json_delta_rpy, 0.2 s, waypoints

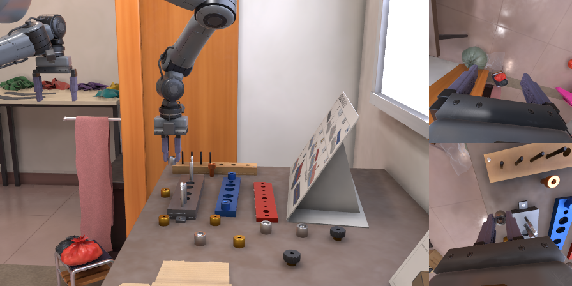R 375 -425 78, 1 0 -100, -11 -99 0, 25. L 457 -75 249, 0 0 -100, 0 100 0, 94. Base. Camera -973 -480 466, 97 -5 -25, -5 -100 0

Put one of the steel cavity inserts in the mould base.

{"right": {"position": {"x": -31.2, "y": -18.2, "z": 32.6}, "rotation": {"roll": 0.2, "pitch": 0.4, "yaw": 0.0}, "grip": 0.00}, "left": {"position": {"x": -0.5, "y": -0.2, "z": 0.0}}, "base": {"forward": -0.1, "left": 0.0, "turn_left": 0.0}}
